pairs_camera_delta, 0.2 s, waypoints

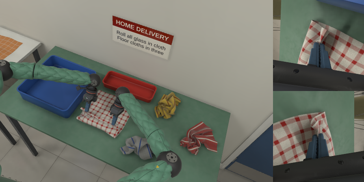R -143 201 1404, -29 88 37, -34 26 -90, 2. L -321 121 1452, -28 89 36, 24 -30 92, 2. Camera 2140, 8 -62 -78

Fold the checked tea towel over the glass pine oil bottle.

R: position x=+3 y=+0 z=+16 rotation rx=-5.8 ry=-2.3 rz=+0.9 grip=+1 | L: position x=+3 y=+0 z=+15 rotation rx=-5.7 ry=-2.3 rz=+1.4 grip=+2
